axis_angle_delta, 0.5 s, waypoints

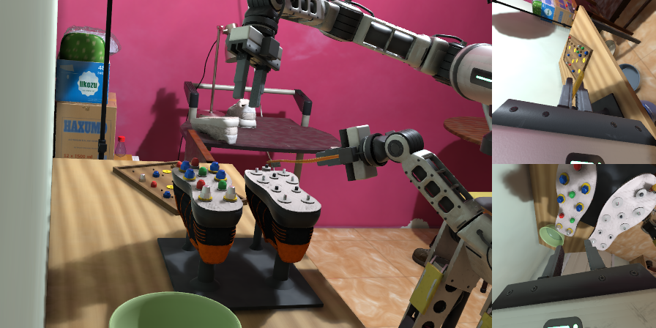R 605 -31 1136, 18 43 -88, -79 -47 -39, 40. L 379 -145 987, 46 -79 -40, -21 34 -92, 8. Base. Camera 920 1096 1350, -27 -92 -28, -96 24 12

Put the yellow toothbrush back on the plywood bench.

right position: 0.0 0.0 0.0
left position: -0.4 -4.3 2.4; rotation: -0.99 -0.02 0.14 20.5; gripper: 0.0
base: 0.0 0.0 0.0
